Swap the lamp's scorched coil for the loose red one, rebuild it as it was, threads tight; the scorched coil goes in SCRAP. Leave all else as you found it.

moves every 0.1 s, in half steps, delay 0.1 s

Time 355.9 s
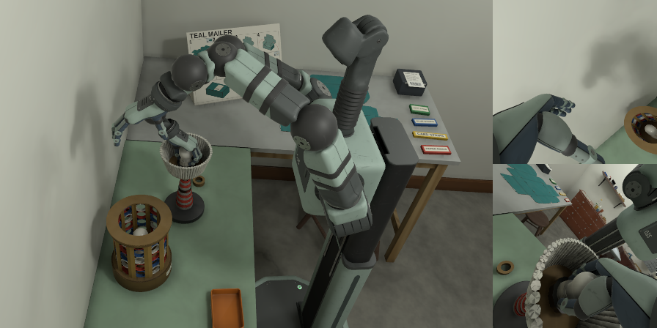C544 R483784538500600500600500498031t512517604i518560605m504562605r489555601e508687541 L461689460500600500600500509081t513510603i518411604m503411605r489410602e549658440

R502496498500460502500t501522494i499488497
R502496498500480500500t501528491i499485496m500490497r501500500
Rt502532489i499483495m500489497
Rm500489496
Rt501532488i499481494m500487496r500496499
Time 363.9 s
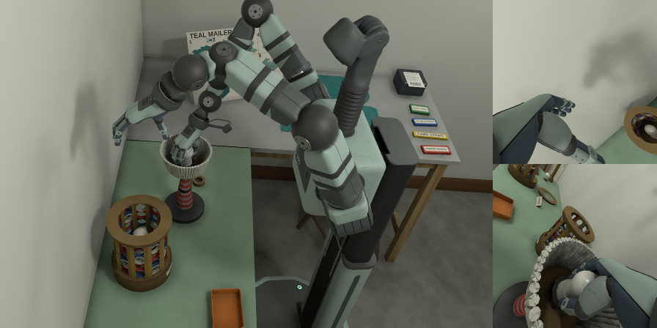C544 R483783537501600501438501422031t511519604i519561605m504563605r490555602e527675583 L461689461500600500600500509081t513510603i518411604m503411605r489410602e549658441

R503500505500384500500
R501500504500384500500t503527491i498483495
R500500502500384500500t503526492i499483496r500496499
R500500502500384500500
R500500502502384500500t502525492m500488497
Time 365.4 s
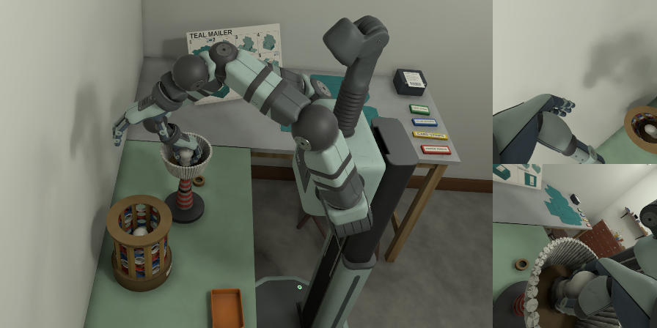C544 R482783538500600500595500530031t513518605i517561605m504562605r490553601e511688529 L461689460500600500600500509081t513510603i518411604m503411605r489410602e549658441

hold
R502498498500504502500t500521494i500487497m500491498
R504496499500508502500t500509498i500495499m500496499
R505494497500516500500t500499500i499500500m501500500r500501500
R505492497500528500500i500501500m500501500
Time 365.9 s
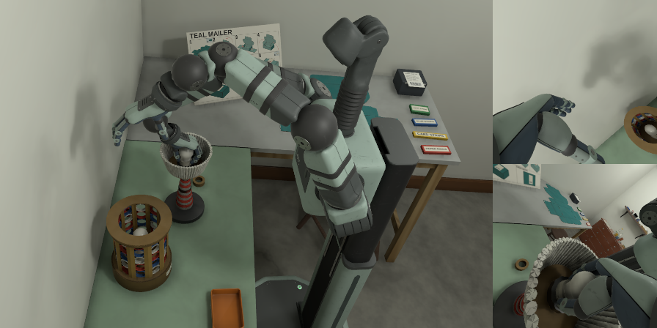C544 R482783538499600500596501528032t513517605i517561605m504562606r490553601e511688529 L461689461500600500600500509081t513510603i518411604m503411605r489410602e549658441

R504492499500550500500i500501500r500502500
R504494501500572500500t499500500i500501500m500501500
R504498501500594500500t500499500i499502500m500502500r500503500
R504500503498608500500t501494500i499505500m500506500r500508500
R506500503498614500500t500491500i500508500m500508500r500512501e520490629
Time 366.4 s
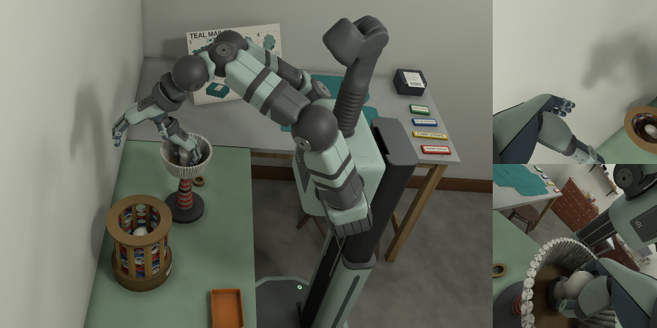C544 R483782537499600501594501467038t513514605i517564606m504565606r490556601e509685548 L461689460500600500600500509081t513510603i518411604m503411605r489410602e549658440

R506500501500614500500m500507500r500513501
R505498497500612500500t499496500m500503500r500510500
R505498497498612500500t500499500i501501500
R503498496498614500500
R503498496500614500500t500501500
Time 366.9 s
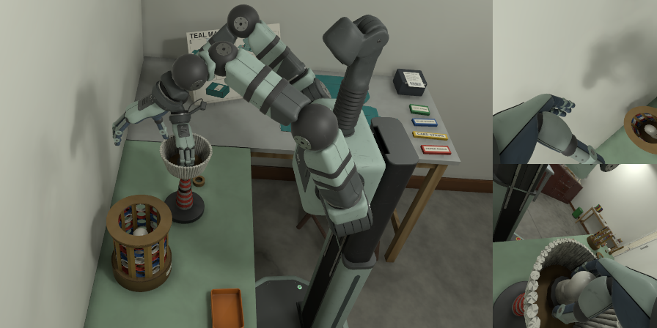C544 R483782538500600501529501404053t513506605i517572606m504572606r490571602e518681577 L461689461500600500600500509081t513510603i518411604m503411605r489410602e549658440

R503498496500614500500
R503498496500614500500
R501498496500614500500e517480493
R499498496500612500500
R498498498500600500500
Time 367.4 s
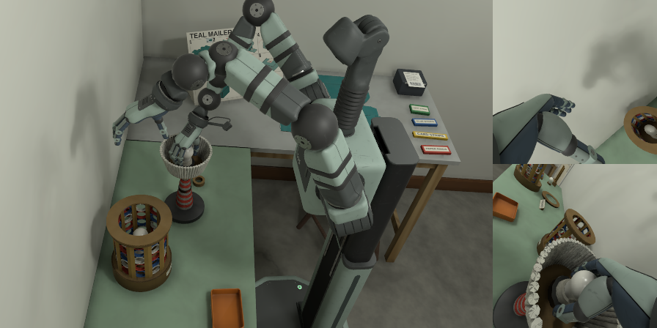C544 R484782538501600501425501433052t513507605i518571606m504572606r490572602e528675584 L461689461500600500600500509081t513510603i518411604m503411605r489410602e548658441

R498496498500588500500
R499496496500582500500
R501496496500578500500
R503498496498576500500
R502498498498580500500
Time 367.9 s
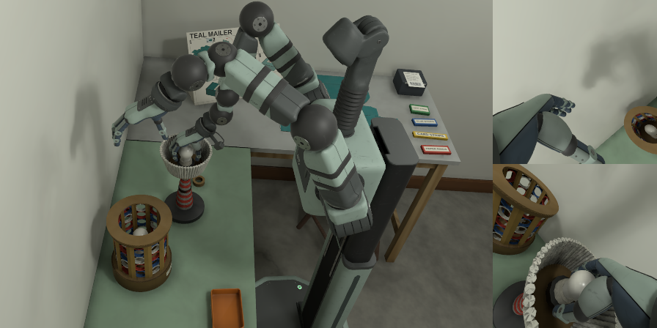C544 R483781537501600501400501504052t513507605i518571606m504572606r490572602e525667556 L461689460500600500600500509081t513510603i518411604m503411605r489410602e548658441

R500498500500592500500
R500500500500606500500
R500500500500612502500e483530446
R500498500500614500500
R499498504498616500500
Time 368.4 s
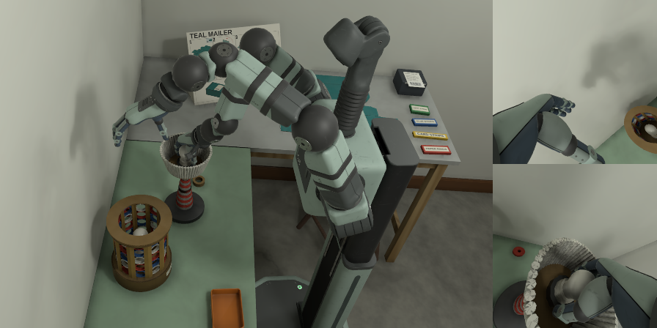C544 R483781537500600500440501580052t513507605i518571606m504572606r490572602e525671529 L461689460500600500600500509081t513510603i518411604m503411605r489410602e548658441

R501500504500614500500
R504500503500614498500
R504498503500614498500t500501500i500499500m500498500r500498500
R504498503498614500500t500504500i500496500m500495500r500495500
R504500503498614500500
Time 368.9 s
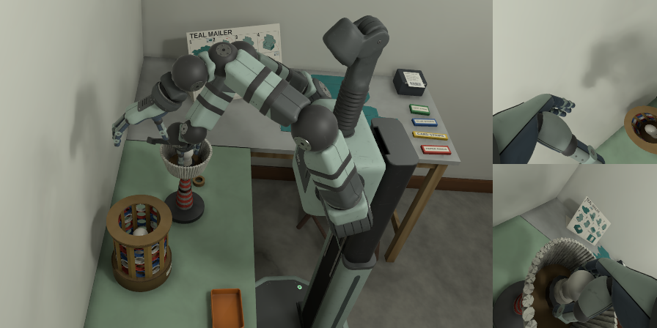C544 R482781537499600500539501592051t513507605i518571606m504571606r490571602e515681529 L461689460500600500600500509081t513510603i518411604m503411605r489410602e549658441

R505502505498614498500t500504500i500496500
R505504505500612498500t500504499m500498499r500496500
R504506503500602498500t501517497i500491498m500494498r500494500
R504504501500588500500t500501500i500497500m499497500r500498500
R506502501500566500500i500496500m499496500r500497500
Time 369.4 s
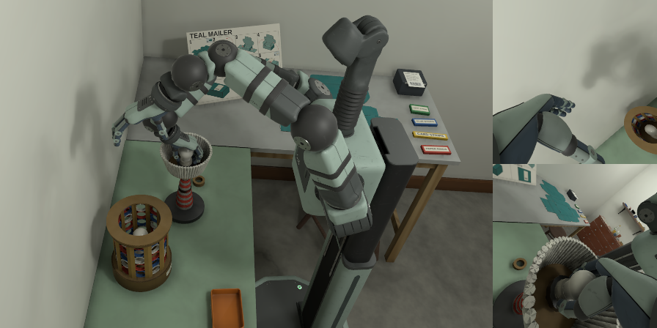C544 R482782538499600500598501517034t513517604i518563605m504564604r490564602e505692547 L461689460500600500600500509081t513510603i518411604m503411605r489410602e549658440

R506502501500546500500t501505500m500499500r500496500
R504500501500524500500t502522495i499489498m500496499
R502498498500508500500t503535488i499482495m500492498
Rt504535486i499480494m500490497
Rt504536485i499478493m501488496r499499500
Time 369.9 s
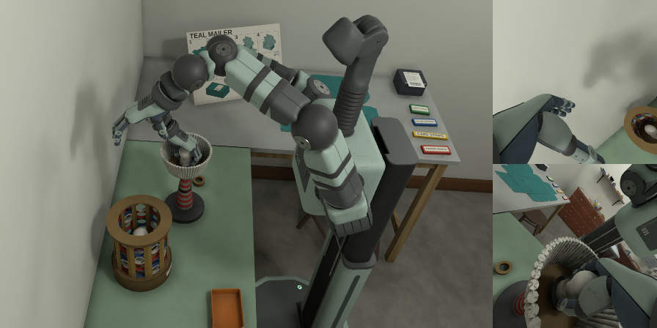C544 R482783538499600500599501488032t512518604i518562605m503563605r490560602e504696560 L461689461500600500600500509081t513510603i518411604m503411605r489410602e549658440

Ri499477493r499497500
hold
Rt504533487i499478494m501488497
Rt503531488i499481494m501489497
R504500499500496500500t503527491i500484496m501491498
R504500499500484500500t502524492i500485496m500492498
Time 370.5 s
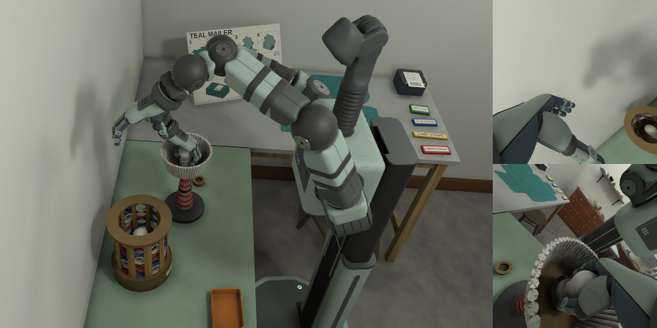C544 R482783538499600500599501488031t513518604i518561605m503562605r489557602e504696560 L461689461500600500600500509081t513510603i518411604m503411605r489410602e549658440

R504500499500470500500t502522493i499486496
R502500498500448502500t502521494i499487497m500493498
R502498498500426502500m501493498
R503498496500404502500t502526492i499484496m501492498
R503498496502392502500t502529490i499482495m501491497
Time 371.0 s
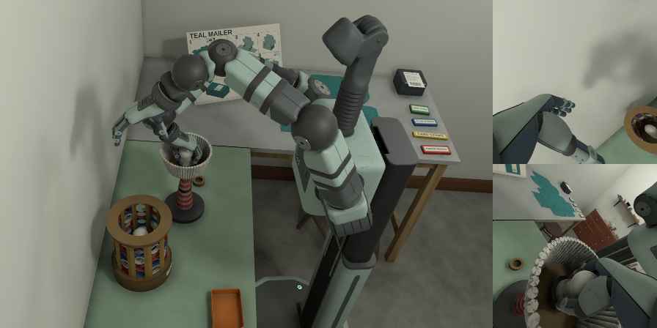C544 R482783538499600500597501524031t513518604i518561605m503562605r489557602e505693548 L461689461500600500600500509081t513510603i518411604m503411605r489410602e549658440

R503498496502388502500t502531489i499480494m501489497r500499500
R503498496500386500500t502531489
R505498497500384500500
R505498497500384502500t501531489
R505500497500386502500
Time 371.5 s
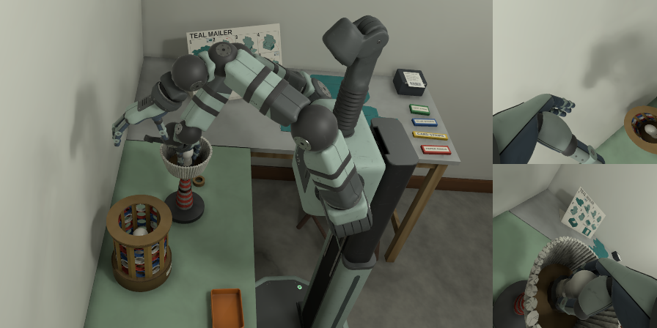C544 R482783538500600500531500595031t514518604i518561605m503562605r489556602e514682530 L461689460500600500600500509081t513510603i518411604m503411605r489410602e549658440

R505500497500386502500t500528490i499481495m501490497
R507500497500384502500t500527491i499482495
R507500497498384502500t500526492i499483496
R506500499498388500500t500525493m500491498
R506500499498390500500t500524493i499484496
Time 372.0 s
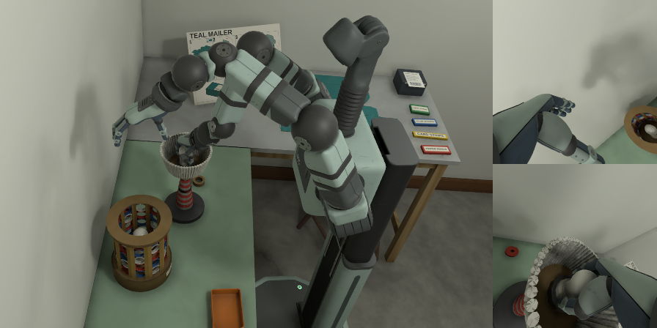C544 R482783537500600500433500574031t513518604i519562605m503562605r489556602e524672529 L461689460500600500600500509081t513510603i518411604m503411605r489410602e549658441

R506500499500402502500t501523493
R506500499498414502500t501522493i498484496
R506502501498420500500t501521494e496510654
R506502501498422500500t501524493i499483496m501489497
R506500501498424502500t502526492i499482495
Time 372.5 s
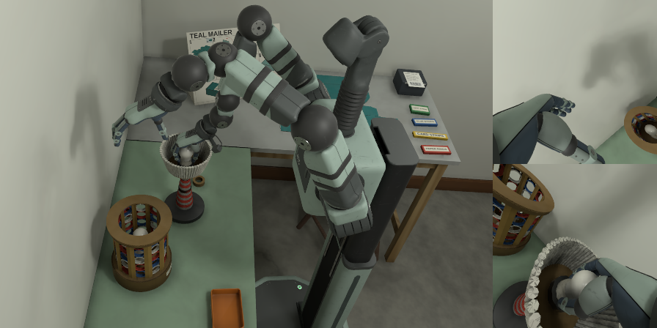C544 R483782537501600501400501498031t513519604i518562606m503563605r489556602e523668557 L461689460500600500600500509081t513510603i518411604m503411605r489410602e549658440

R506502501498422500500e517534615
R506502501500408500500e514532584
R506502501500394500500t501525492
R504502503498386500500
R504502503498382500500
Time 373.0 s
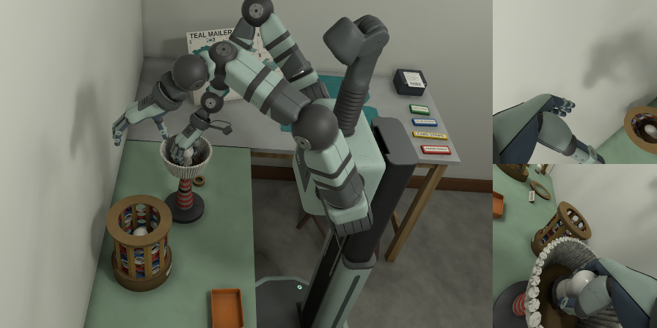C544 R483782537501600502431502428031t513519604i518562605m503563605r489556602e527675583 L461689461500600500600500509081t513510603i518411604m503411605r489410602e549658440

R504500503500382500500
R502500502500384500500
R502502502500386500500
R502500502500386500500
R502500500502386500500
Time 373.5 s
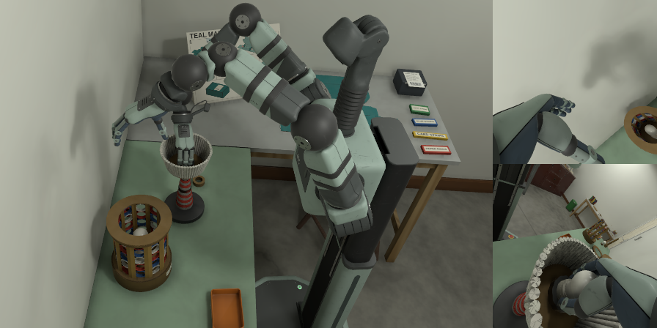C544 R483782538499600501529501404031t512519604i518562605m503563605r489556602e518681577 L461689461500600500600500509081t513510603i518411604m503411605r489410602e548658440

R500500500502384500500
R500500500502384500500
R500500498502386500500
R502500498502396500500
R502500498502412500500
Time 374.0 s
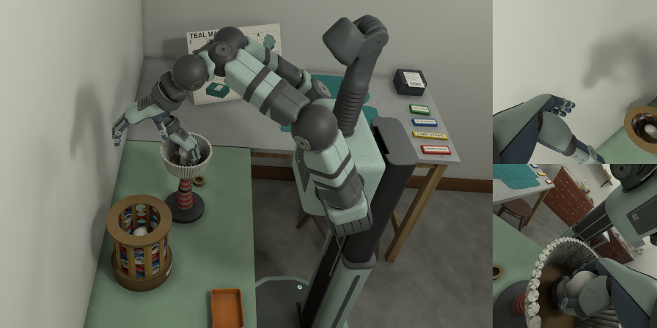C544 R482783538499600500597501477031t512518604i517562605m503562605r489556602e509685549 L461689460500600500600500509081t513510603i518411604m503411605r489410602e549658440

R502500498500434500500
R502500498500456500500
R502500498500476500500i500484496
hold
hold
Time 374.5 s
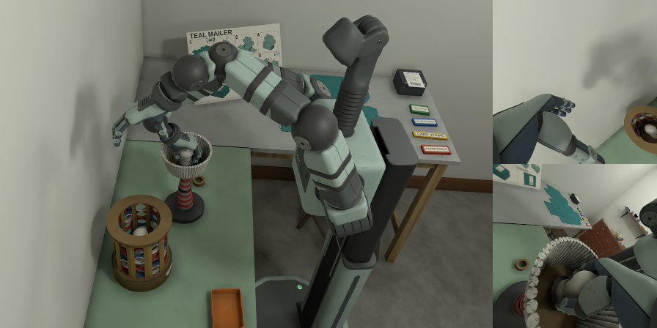C544 R482783538499600500595501530031t513518605i518561605m503562605r489556602e511687528 L461689460500600500600500509081t513510603i518411604m503411605r489410602e549658440

R504498501500504500500t501521494i499487497m501492497
R504496499500508500500t500508498i499495499m500497499
R504494499500516500500t500499500i500501500m499500500
R506492499500528502500m500501500r500501500
R506492499500550502500i500501500m500501500r500502500
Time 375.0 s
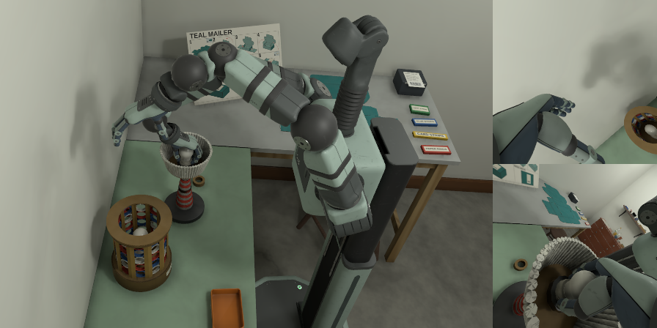C544 R482783538500600500596500527033t513517605i519562605m503562605r489556602e511687530 L461689460500600500600500509081t513510603i518411604m503411605r489410602e549658440

R504496501500572500500t500501500i500501500m500501500
R504498503498592500500t500499500i500503500m500503500r500503500
R504500503498604500500t501494499i500506500m500506500r500508500
R506500501498608500500t501490499i499508500m500509500r500512500e519492623
R506500501500610500500t500492500r500512500
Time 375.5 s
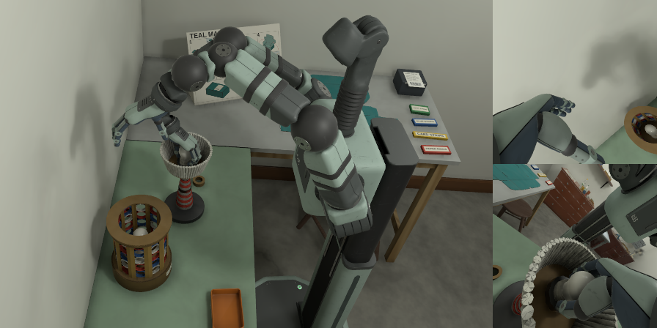C544 R483782537499600500591501458040t512513605i519566605m503566605r489560602e509684555 L461689460500600500600500509081t513510603i518411604m503411605r489410602e549658440

R504498499500610500500t500497500i499503500m500503500
R505498497498608500500
R503498496498608500500
R503498496500608498500
R503498496500610498500
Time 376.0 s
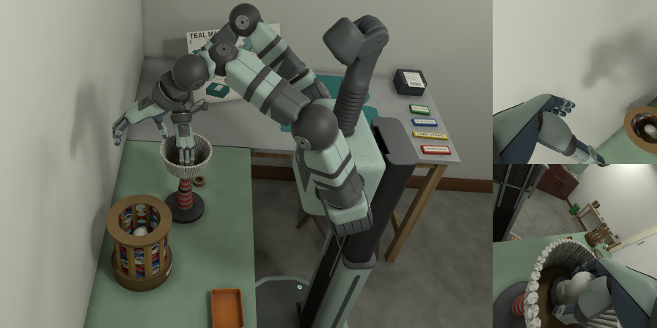C544 R483782538500600501524501403053t513506604i518572606m503572605r489572602e520680579 L461689461500600500600500509081t513510603i518411604m503411605r489410602e549658441

R503498496500610500500
R501498496500610500500
R501498496500608500500
R498498498500598500500
R498498498500588502500
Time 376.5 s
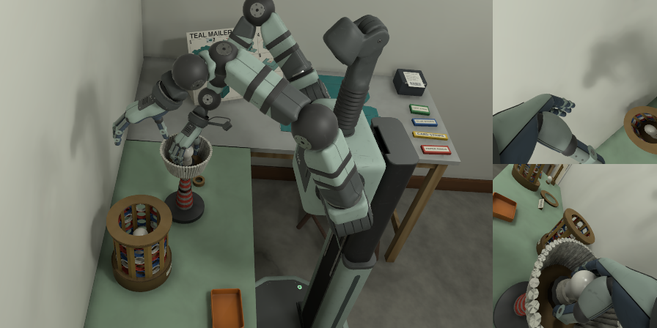C544 R484782538502600501425502434053t513507604i518572606m503572605r489572602e528674582 L461689461500600500600500509081t513510603i518411604m503411605r489410602e548658441

R499498496500582500500
R501498496500580500500
R501496496500580500500
R503496496500582500500
R500498498498588500500
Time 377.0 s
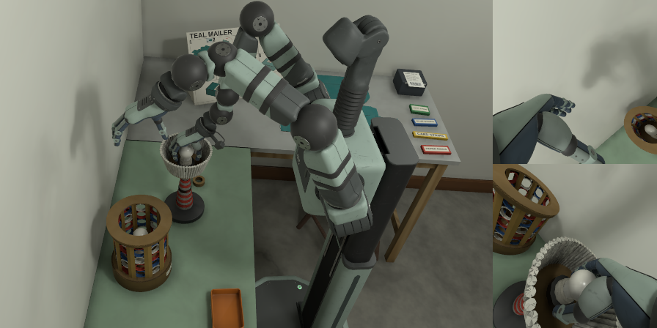C544 R483781538501600500400501495053t513507604i518572606m503572605r489572602e525667552 L461689461500600500600500509081t513510603i518411604m503411605r489410602e548658441

R500498500498594500500
R500498500500602500500e494524430
R500500502500608500500e475532467
R500500502500610500500
R501500504500610500500t500503500i500499500m501498500r501498500
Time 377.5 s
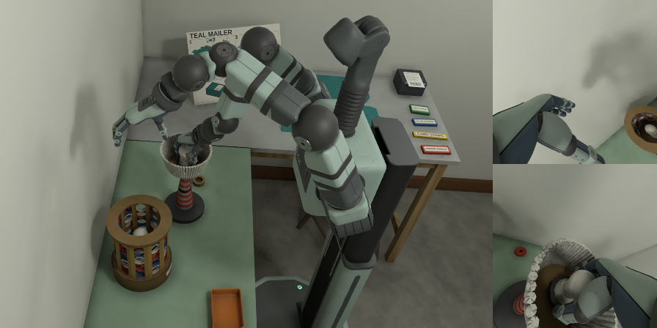C544 R483781537501600499437501578053t513507604i518572606m503572605r489572602e525671529 L462689460500600500600500509081t513510603i518411604m503411605r489410602e548658441

R504498503500610500500t500505500i500496500m501495500r501495500
R504500503500610500500m500495500
R504502503500610498500t500501500i500500499m500500499
R504504503498608498500t500509499i500496499m500498499r500495500
R504504503498600500500t500501500i500498500m500498500r500499500
